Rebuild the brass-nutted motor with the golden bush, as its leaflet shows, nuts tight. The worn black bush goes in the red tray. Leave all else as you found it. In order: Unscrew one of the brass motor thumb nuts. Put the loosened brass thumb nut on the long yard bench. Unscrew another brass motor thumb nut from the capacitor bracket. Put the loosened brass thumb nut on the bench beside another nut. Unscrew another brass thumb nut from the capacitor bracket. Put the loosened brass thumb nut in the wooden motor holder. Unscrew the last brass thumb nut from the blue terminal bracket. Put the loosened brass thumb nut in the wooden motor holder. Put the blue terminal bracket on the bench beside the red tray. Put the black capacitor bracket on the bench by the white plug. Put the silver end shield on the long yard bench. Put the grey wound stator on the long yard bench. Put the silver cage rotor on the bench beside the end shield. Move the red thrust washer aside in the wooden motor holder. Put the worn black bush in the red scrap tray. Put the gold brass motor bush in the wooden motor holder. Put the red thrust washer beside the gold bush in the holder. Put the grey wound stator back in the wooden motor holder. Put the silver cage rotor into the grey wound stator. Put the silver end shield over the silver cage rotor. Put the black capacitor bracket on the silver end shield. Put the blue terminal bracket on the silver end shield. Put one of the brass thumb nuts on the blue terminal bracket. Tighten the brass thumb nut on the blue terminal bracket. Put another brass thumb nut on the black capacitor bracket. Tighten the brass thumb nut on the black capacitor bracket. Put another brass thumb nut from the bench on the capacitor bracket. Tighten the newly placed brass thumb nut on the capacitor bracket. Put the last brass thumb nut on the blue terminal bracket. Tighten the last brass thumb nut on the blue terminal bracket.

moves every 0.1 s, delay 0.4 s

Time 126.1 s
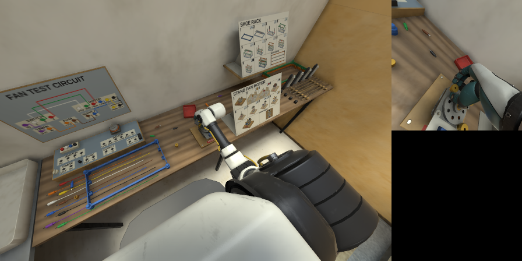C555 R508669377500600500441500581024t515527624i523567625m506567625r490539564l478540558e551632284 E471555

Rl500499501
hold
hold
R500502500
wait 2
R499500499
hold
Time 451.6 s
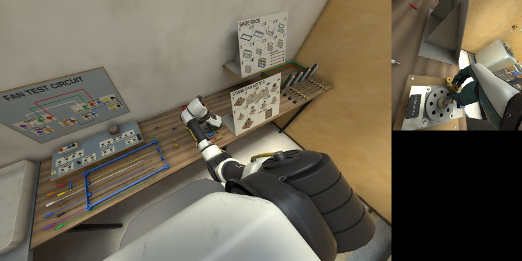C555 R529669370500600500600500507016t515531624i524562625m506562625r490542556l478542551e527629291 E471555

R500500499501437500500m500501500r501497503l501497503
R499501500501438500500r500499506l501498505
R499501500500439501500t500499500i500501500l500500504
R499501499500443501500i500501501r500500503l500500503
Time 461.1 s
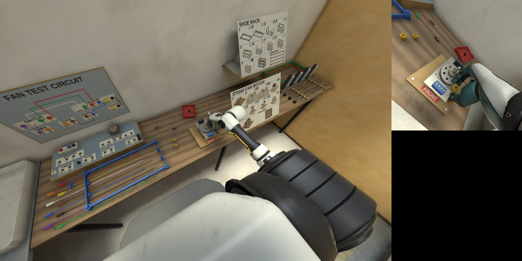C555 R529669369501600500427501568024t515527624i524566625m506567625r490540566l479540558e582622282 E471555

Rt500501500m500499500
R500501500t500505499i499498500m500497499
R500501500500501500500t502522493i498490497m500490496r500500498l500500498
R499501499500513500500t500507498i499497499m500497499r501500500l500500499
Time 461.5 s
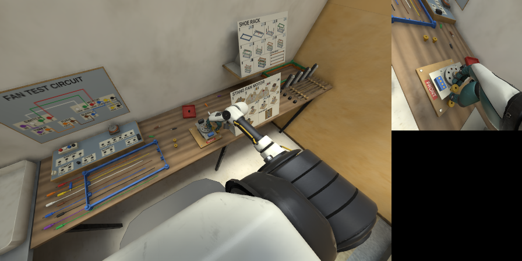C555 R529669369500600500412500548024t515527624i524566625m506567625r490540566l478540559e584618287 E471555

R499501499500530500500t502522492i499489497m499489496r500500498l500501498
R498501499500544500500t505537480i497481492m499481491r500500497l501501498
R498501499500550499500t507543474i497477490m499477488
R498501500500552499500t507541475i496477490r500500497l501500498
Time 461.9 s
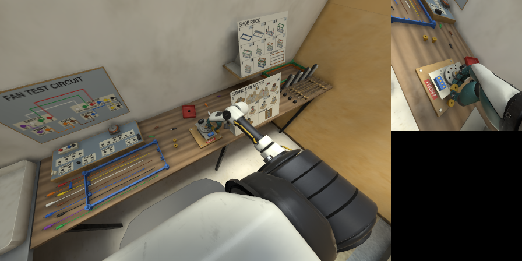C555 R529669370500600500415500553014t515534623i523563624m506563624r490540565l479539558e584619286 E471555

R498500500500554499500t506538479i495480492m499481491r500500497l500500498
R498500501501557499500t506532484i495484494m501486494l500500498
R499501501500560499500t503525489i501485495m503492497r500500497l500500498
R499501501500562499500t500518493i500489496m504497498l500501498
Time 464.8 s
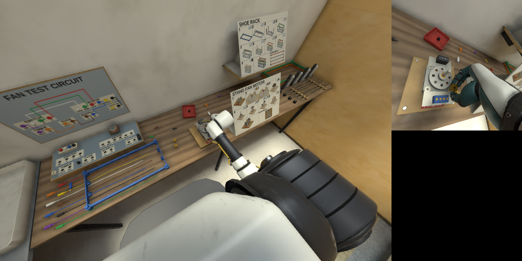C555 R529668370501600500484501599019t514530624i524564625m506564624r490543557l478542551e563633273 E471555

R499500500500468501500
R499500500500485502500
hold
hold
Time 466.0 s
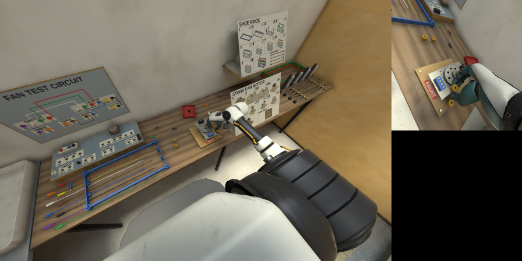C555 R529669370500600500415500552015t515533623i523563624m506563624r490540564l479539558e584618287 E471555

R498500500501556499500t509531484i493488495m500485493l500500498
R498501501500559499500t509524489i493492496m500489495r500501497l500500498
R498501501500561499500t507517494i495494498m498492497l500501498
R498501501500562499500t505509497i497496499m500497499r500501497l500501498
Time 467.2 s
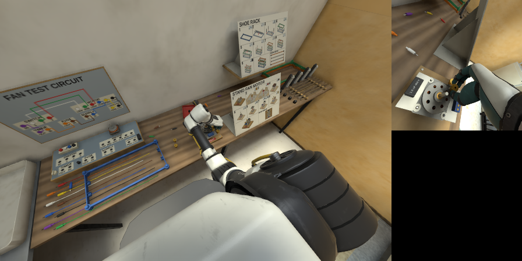C555 R529669370499600501595501530014t515533624i524562625m506562625r490543556l478542551e532633283 E471555

hold
Rt502512496i499494498m500495498
R501500499500499500500t500501500i500499500m500499500
R500500499500488500500t500498500i500502500m500502500
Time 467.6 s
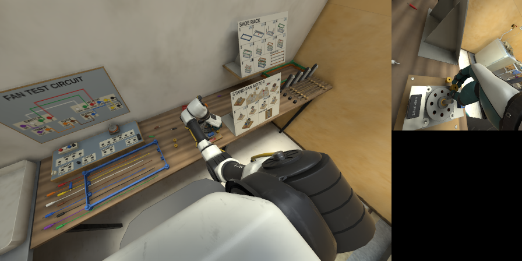C555 R529669370500600500600500504012t515534623i524562624m506561624r490543556l478542551e527629292 E471555

R500500499500466500500t500498500i500503500m500503500
R500499499500447500500
R500499499500438500500i500501500
R500499499500436500500i500499500
R500499499501437501500
R500500499501437501500
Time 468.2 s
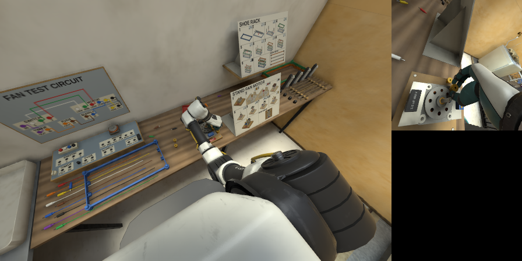C555 R529669370500600500597500523017t515531624i524563625m506563625r490543556l478542551e529631288 E471555

R500501499501438501500
R500501499500440501500
R499502499500443501500
R499502499500447501500
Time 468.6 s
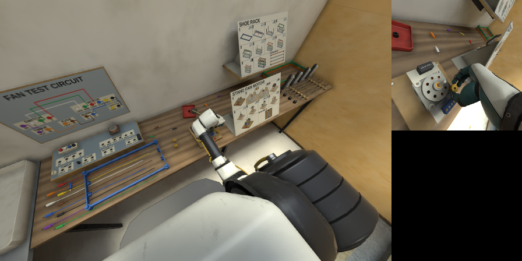C555 R529668370500600499547501588018t515530624i524564624m506564624r490543556l478542551e546636274 E471555

R499502499500449501500i499500500
R500501500499450501500
R500500500499458502500
R499500500499475502500i500499500
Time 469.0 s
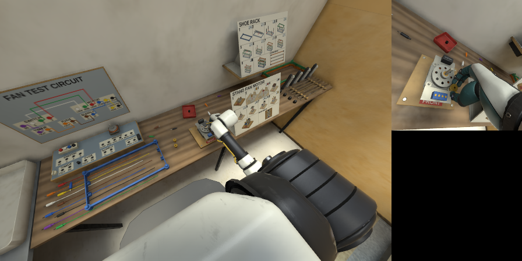C555 R529668370501600500468500595018t515531624i524564625m506564624r490543556l478542551e571629275 E471555

hold
hold
R500500500500500500500
hold
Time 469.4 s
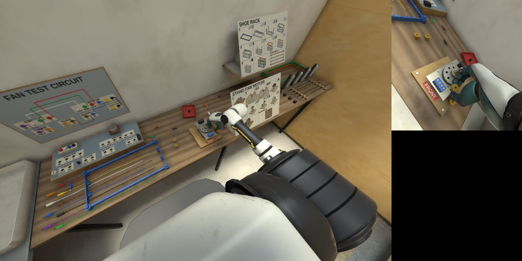C555 R529669370501600500416501555018t515531624i523564625m506564624r490543556l478542551e583619285 E471555

Rt500501501i500499501m500501501r500498507l501498506
Rt501512497i499495499m500494498r500497509l501497508
R499501499500502500500t504531487i498485495m499485494r500499505l501498505
R499501499500516500500t505537480i497482492m499482491r500501498l500501499
R499501499500534500500t503531485i498485494m499485493r500500497l501501497
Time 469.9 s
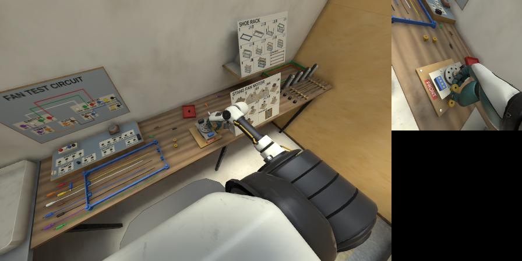C555 R529669370500600500412500548018t515531624i524563625m506564625r490543556l478542551e584618287 E471555

R498500499500545500500t502525489i498486495m500488495r500500497
R498500500500550499500t502525489r500500497l500501498
R498501501500552499500t503523490i497487496l500500498
R498501501501556499500t503520493i497490497m501491497r500501497l500500498
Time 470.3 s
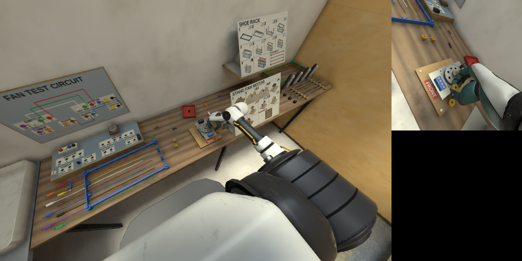C555 R529669369500600499420500559011t516536623i523562625m505561624r490541561l479540556e583620283 E471555

R499501501501558499500t502515495i498492498m501493498l500501498
R499501500500561499500t502511497i499495498m501496499
R499501500499562498500t501508498i499497499m500498499r499501499
R499501500499563498500t501505498i499498499m500499499
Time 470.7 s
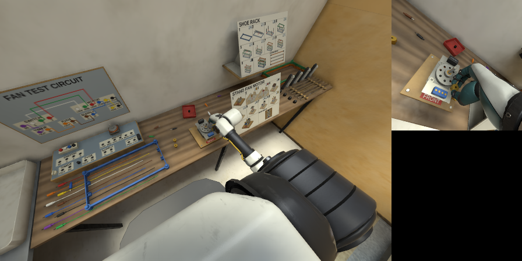C555 R529669369499600499466501594011t514535623i524561625m505561624r490541559l479541553e573629275 E471555

R499501500500563498500t501505499
R499501500500564499500t501507498i499497499
R499501500499563499500t502513496i499495498m500496499
R499500500499546499500t503520492i498491497m500493497
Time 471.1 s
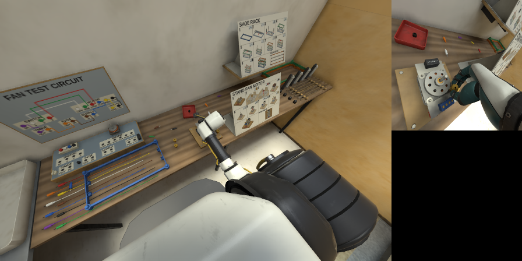C555 R529669370498600500554501584013t515533624i524561625m506562625r490542556l478542551e542636276 E471555

R500500499499523498500t504521492m500492497
Ri498490497m500491497
Rt504521493
Rt503520493
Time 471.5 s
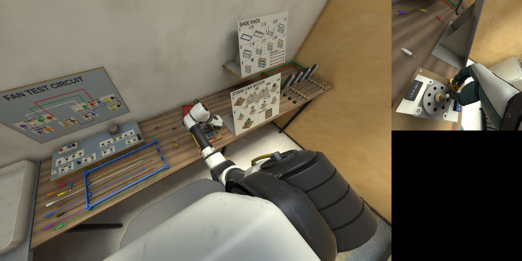C555 R529669370499600501599501515013t514533624i524561625m506562624r490542556l478542551e528630291 E471555

Rt502513496i499493498m500495498
Rt500503499i500499500m500499500
R500500499500492500500t500499500i500502500m500502500
R500500499500470501500t500497500i500504500m500504500
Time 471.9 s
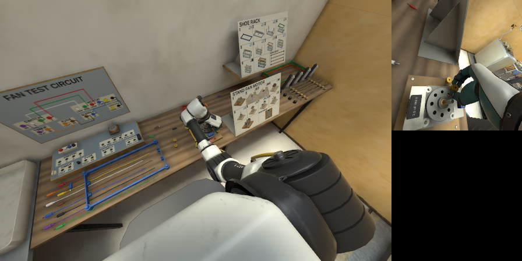C555 R529669370500600501600500504012t515534623i524561625m506561625r490542556l478542551e527629292 E471555

R500500499500450501500
R500499498500439500500i500501500
R500498498500437500500
R500499499500436500500m500499500
R500500499501437501500t500499500i500501500m501500500r500499504l500500502
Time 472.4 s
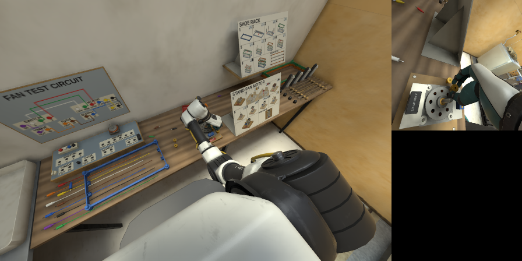C555 R529669370500600500598500519017t515531624i524563625m506564625r490542556l478542551e529631288 E471555

R500501499501438501500t500498500m500501500l500500503
R499501499500439501500m500501500r500499504
R499502499500442501500r500499503l501498503
R499502499500445501500r500499503l501498503
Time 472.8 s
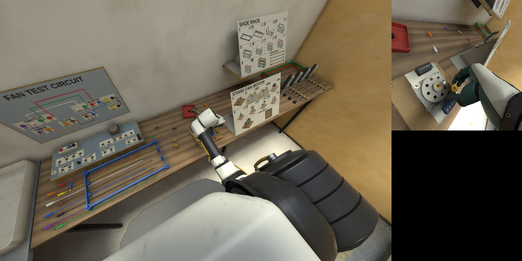C555 R529668370500600499551501586020t515530624i524564625m506565625r490542556l478542551e545636275 E471555

R499501500500448502500i500501500r500499503l500499502
R499501500500450502500l500500502
R499500500500455502500r500500502l500500502
R499500500500471501500r500500502
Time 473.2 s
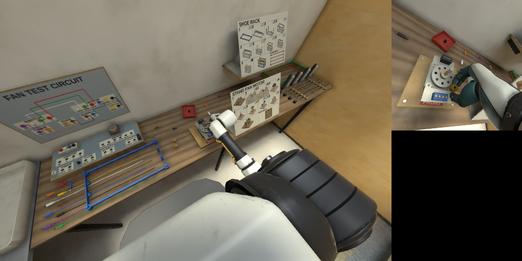C555 R529669370501600499471501596022t515528624i524565625m506566625r490541561l478541555e570630275 E471555

hold
hold
Rl501499501
hold
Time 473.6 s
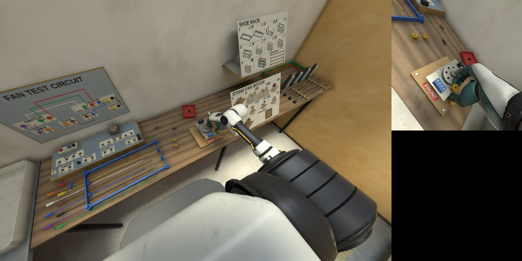C555 R529669369501600500417501556023t515528624i524566625m506566625r490540564l478540558e583620285 E471555

Rt500504500i500496500m500496500
R499501500500501500500
R499501500500513500500i500496500
R499501499500530500500t501505499i499499500m500498499
R499501498500543500500t502521493i498492497m499491496r500501498l500501498
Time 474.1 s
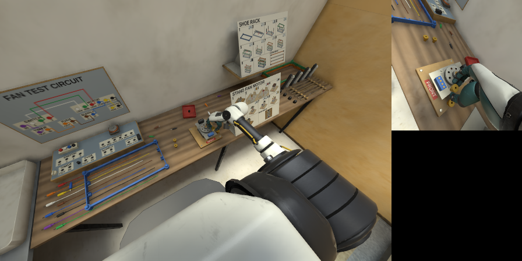C555 R529669370500600500412500548023t515528624i524566625m506566625r490540566l479539559e583618287 E471555

R499501498500549500500t504533484i497485493m499484492r500500497l501500497
R499501499500552500500i498484493
R498500500500555499500t504529486i498483494m500484493r500500497l501500498
R498500501500557499500t504528487r500500497l500500498
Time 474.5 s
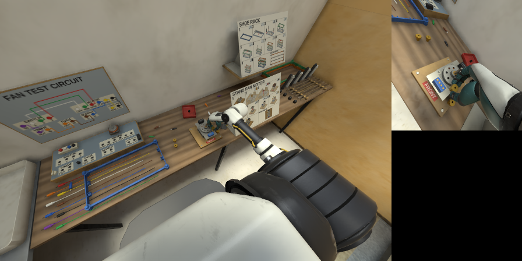C555 R529669370500600500427500569016t515532624i524563625m506563625r490540566l479539559e581622281 E471555

R498500501500560498500t504527488i497485495m499485494l500500498
R499500500500562498500t503523491i497489496m499489495r500500497l500500498
R499500500500563498500t502516494i497493498m499493497l500501498
R499501501500564499500t502511496i498495498m500495498r500501497l500501498
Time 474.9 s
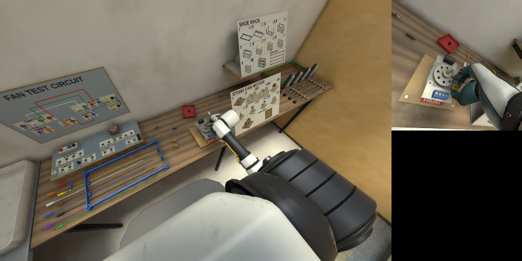C555 R529669369499600499481501598011t515536623i525562624m506561624r490540563l479539556e568631273 E471555

R499501500500564499500t501508498i498497499m500497499l500501498
R499500500500563499500t501506499i499498500m500499500r500501498l500501498
R499500500499550499500t501509498i499497499m500498499r500501499
R500500500499527499500t502512496i499494498m500496498l500501499
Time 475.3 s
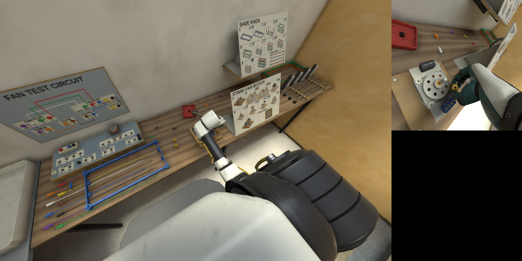C555 R529669370499600500560501580012t515534623i524561625m506561624r490540559l479540554e543636275 E471555

R500500499t502510497i499495498r500502499
hold
Rt502513496i499494498m500495498
Rt502511497i499495499
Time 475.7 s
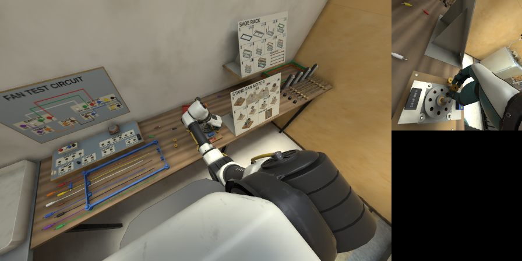C555 R529669370499600501600501507014t514533624i524562625m506562625r490541557l478541551e527629291 E471555

Rt500504499i500498500m500499500
R500500499500495500500t500499500i500501500m500501500r500499500
R500500499500475500500t500496500i500503500m500503500
R500499499500453500500t500497500
R500499498500440500500m500502500
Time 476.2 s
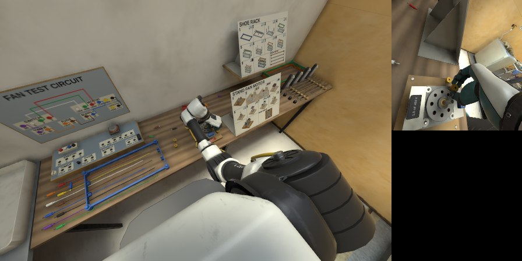C555 R529669370500600500600500504013t515533624i524562625m506561624r490543556l478542551e527629292 E471555

R500498498500437500500
R500499499501437501500r500500502l500499501
R500500499501437501500t500499500i500501500m500501500r500499504
R500501499501438501500t500498500l501498505
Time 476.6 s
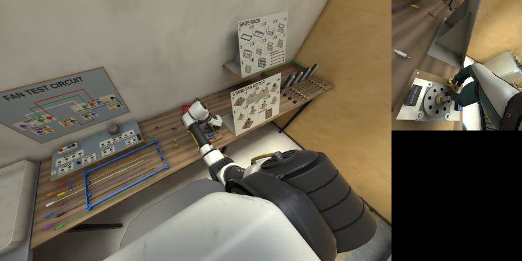C555 R529669370499600500594501534019t515530624i524564625m506564625r490542556l478542551e531632285 E471555

R499501499500439501500r500499506l500499504
R499501499500442501500l500499503
R499502499500445501500r500500504l500500502
R499502500500448502500i500501500m500501500
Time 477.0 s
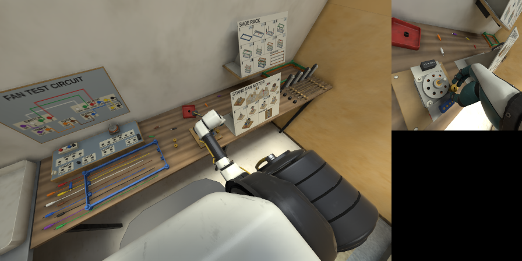C555 R529668370500600499535501594021t515529624i524565625m506565625r490542558l478541552e550636273 E471555

R499502500500449502500r500500502l501500502
R499501501500452502500
R499500501500468501500l500500502
R499499500499486501500l500500502
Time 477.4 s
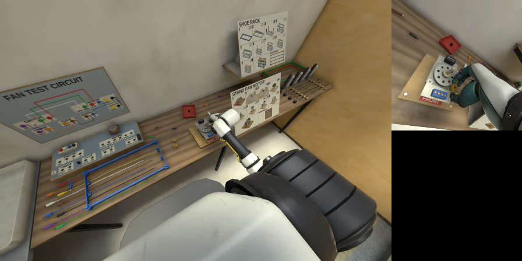C555 R529669369501600500458501591023t515528624i524565625m506566625r490540564l478539556e574628276 E471555

hold
hold
hold
R499501500500501500500t500504500i500496500m500496500
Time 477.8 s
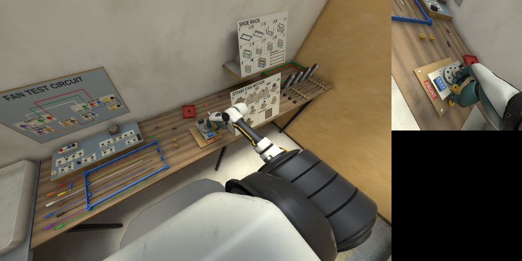C555 R529669370500600501413500550024t515528624i524566625m506566625r491540566l479539558e583619286 E471555

R499501500500505500500
R499501499500520500500i500496500m500496500
R499501499500536500500t501504499i499498499
R499501498500546500500t502520493i498491497m500491496r500500498l500500498
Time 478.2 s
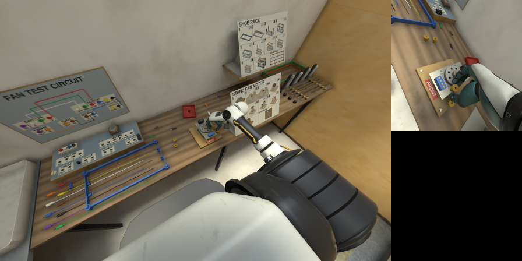C555 R529669370500600499412500548024t515528624i524566625m506566625r491540566l479539559e583618287 E471555

R499501499500550499500t504534484i497483493m499484492r500500497
R499501500501553499500t505535482i497481492m499482490l501500497
R499500500501556499500t505533483m499483491r499500497
R499500501500558499500t504530485i497483493m500485493r499500497l501501498
